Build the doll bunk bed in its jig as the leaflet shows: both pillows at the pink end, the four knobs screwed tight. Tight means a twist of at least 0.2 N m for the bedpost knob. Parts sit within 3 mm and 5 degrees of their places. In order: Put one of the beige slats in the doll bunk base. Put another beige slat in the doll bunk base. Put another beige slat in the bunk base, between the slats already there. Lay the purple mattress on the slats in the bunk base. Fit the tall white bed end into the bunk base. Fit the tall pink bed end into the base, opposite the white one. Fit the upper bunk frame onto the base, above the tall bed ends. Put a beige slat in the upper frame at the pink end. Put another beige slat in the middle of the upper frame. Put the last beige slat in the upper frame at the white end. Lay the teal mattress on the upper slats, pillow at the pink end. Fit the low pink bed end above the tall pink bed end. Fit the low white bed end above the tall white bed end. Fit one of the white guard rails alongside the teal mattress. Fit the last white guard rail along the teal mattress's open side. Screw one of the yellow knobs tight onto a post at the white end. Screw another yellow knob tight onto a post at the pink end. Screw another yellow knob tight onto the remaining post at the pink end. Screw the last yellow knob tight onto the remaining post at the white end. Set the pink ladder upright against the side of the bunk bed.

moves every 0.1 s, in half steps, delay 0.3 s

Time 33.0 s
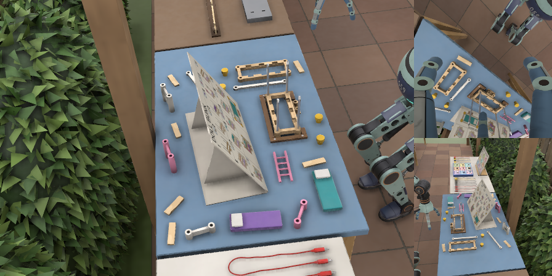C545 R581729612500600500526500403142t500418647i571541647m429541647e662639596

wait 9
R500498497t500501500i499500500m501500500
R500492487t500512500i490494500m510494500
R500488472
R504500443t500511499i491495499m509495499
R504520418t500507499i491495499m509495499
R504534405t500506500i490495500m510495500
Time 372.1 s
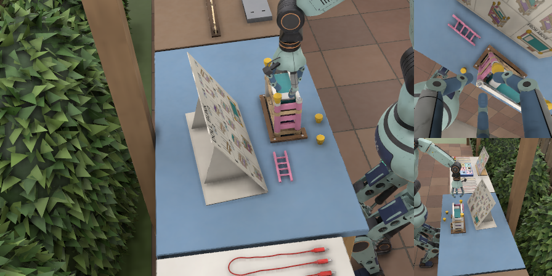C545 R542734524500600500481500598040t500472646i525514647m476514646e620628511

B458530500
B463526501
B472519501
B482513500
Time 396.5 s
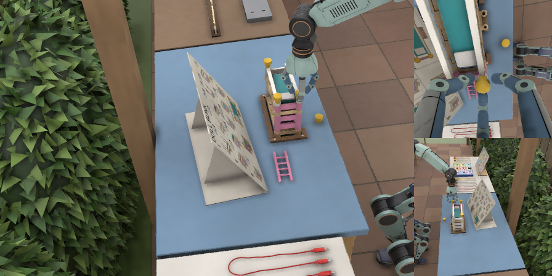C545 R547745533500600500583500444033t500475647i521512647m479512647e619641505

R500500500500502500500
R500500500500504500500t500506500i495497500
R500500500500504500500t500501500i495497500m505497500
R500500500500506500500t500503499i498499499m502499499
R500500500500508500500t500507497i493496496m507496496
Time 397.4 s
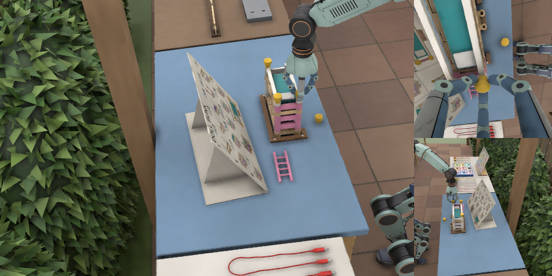C545 R547745533500600500579500439022t500481647i516509647m484510646e619641505

R500500500500604500500
R500500500500616500500
R500500500498618501500
R500502500498616501500
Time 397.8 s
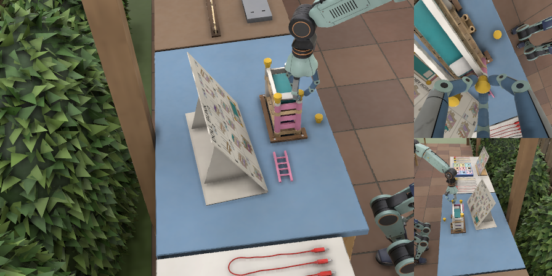C545 R547745533500600500535500406021t500481647i516509646m484510646e619641504

R500502500498618501500
R500502500499616498500
R500502500499620498500
R500502500498616501500
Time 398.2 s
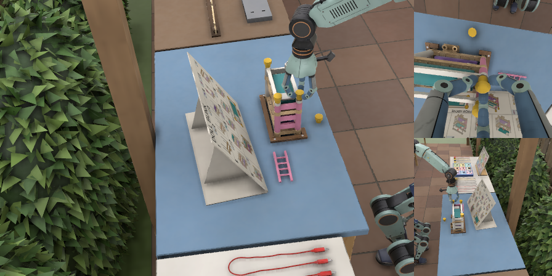C545 R547745533499600500451500413021t500481647i516509646m485510646e619641504

R500502500498616501500m512490493
R500502500500618500500
R500502500500616500500
R501502502498618501500
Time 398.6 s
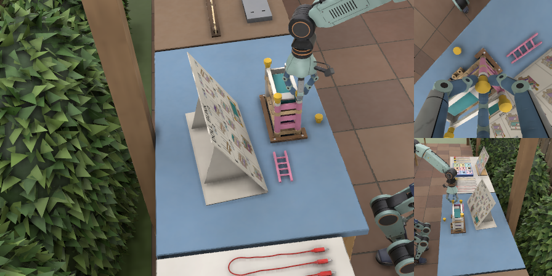C545 R547745533500600500401500483021t500481646i516509646m485510646e619641505

R501502502498618501500
R500502500500616500500
R500502500500616500500
R501502502500618500500
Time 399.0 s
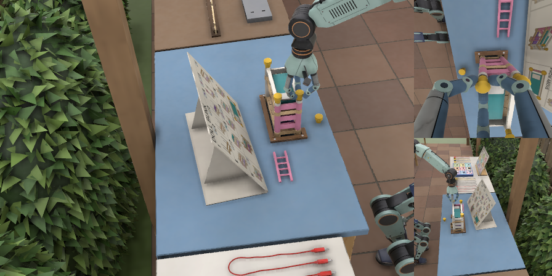C545 R547745533500600500424500565021t500481646i516509646m485510646e619641505

R501502502500616500500
R500502500498618501500
R500502500498618501500
R500502500500616500500
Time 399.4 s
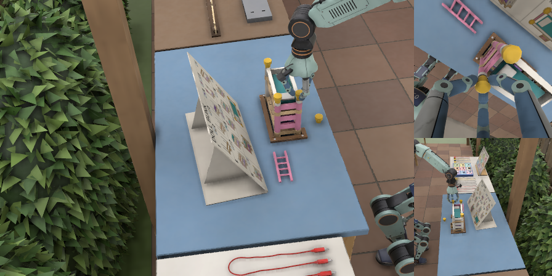C545 R547745533500600500501500600021t500481647i516509646m485510646e619641505

R500502500500618500500
R500502500500616500500
R500502500500614500500
R500502500500604500500
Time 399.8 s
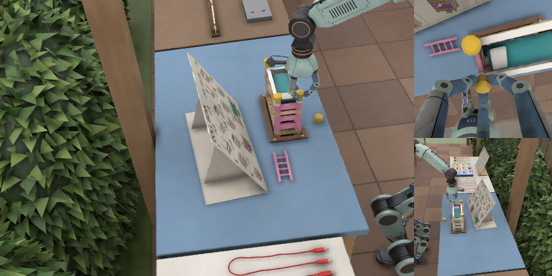C545 R547745533500600500571500571021t500481647i516509646m485510646e619641505

R500502500500588500500
R500502500500552500500
R500502500500520500500
hold
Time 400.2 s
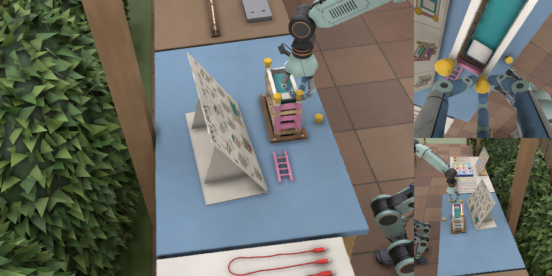C545 R547745533500600500600500491021t500481647i516509646m484510646e619641505

hold
R500500500500492500500t500509497i489494495m509492496
R500500500500482500500t500503499i496498499m503497499
R500500500500464500500t500499500i501500500m499501500
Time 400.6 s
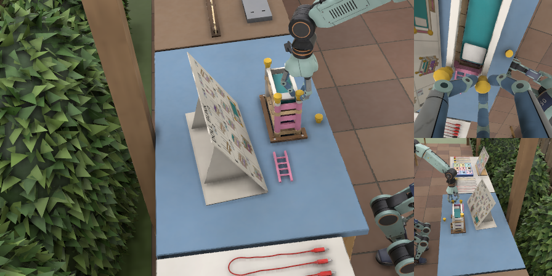C545 R547745533500600500598500482021t500481647i516509646m484510646e619641505

R500500500500442500500t500497500i503501500m498502500
R500500500500414500500t500495499i505502499m497503499
R500500500500392500500i504501500
R498500501500384500500
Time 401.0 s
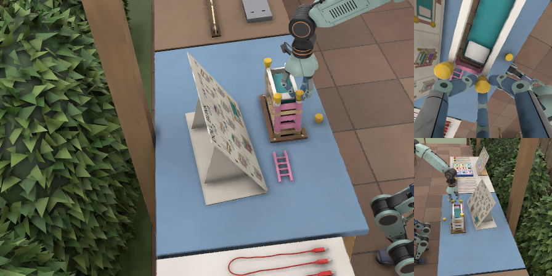C545 R547745533500600500600500508025t500479647i517511647m482510647e619641505

R498500501500384500500t500499500i502501500m498501500
R500500500502384499500
R500500500503384500500m499500501
R499498498500384500500
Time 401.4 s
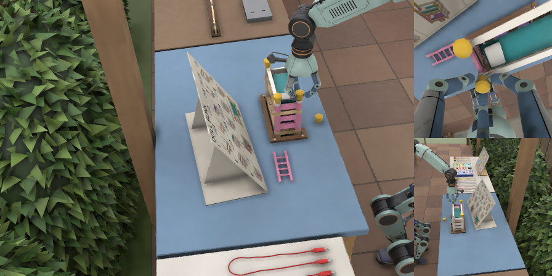C545 R547745533500600500561500579032t500475646i521512647m480512646e619641505

R500498500500382500500
R500500500500384500500
R500500500500384500500
R499500498502384499500
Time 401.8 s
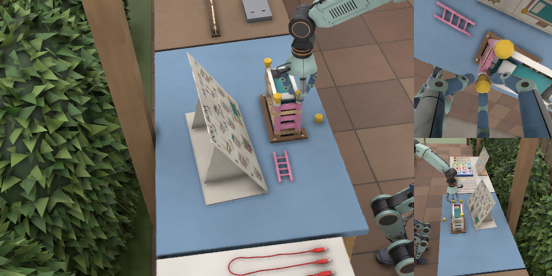C545 R547745533500600500478500598033t500475646i522512646m479512647e619641505

R500500500502382499500
R500500500500382500500
R500500500500382500500
R500500500502382499500
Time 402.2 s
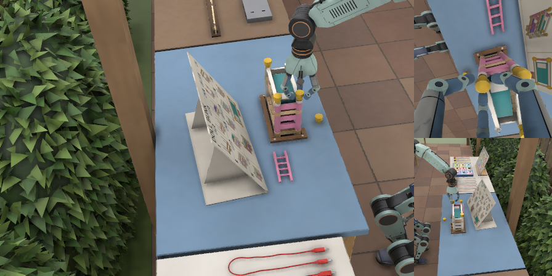C545 R547745533500600500417500556033t500475646i522512646m479512647e619641505

R499500498502382499500
R500500500502382499500
R502500499500382500500
R502500499500382500500
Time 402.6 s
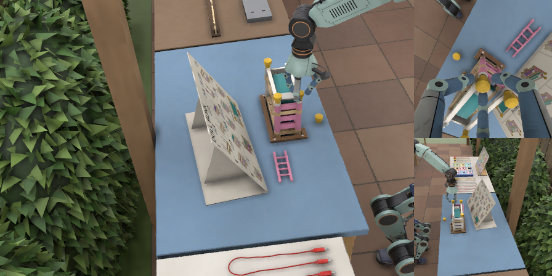C545 R547745533500600500407500462033t500475646i522512646m479512647e619641505

R500500500502384499500
R500500500502384499500
R500500500500382500500
R501500502500382500500
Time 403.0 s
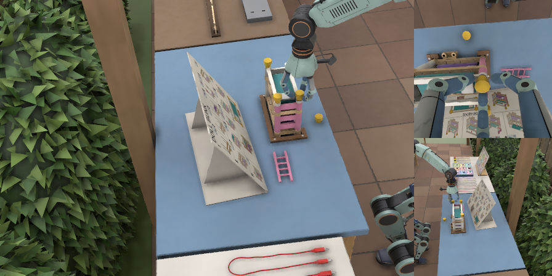C545 R547745532500600500470500405033t500475646i522512646m479512647e619641504

R501500502500384500500
R500500500502396499500
R500500500501412502500
R500500500500446500500
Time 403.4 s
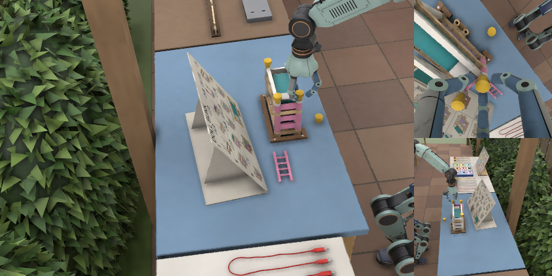C545 R547745533500600500553500415033t500475646i522512646m479512647e619641505

R500500500500480500500
hold
hold
R500500500500502500500t500504500i496498500m505497500
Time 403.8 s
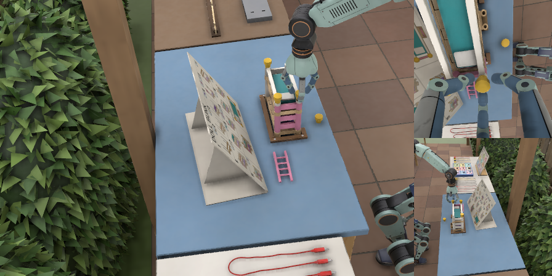C545 R547745533500600500584500445033t500475646i522512646m479512647e619641505

R500500500500504500500
R500500500500506500500t500504500
R500500500500506500500t500504500i496498500m505497499
R500500500500506500500t500504500i496498500m503498499
R500500500500510500500t500501500i499500500m502499499
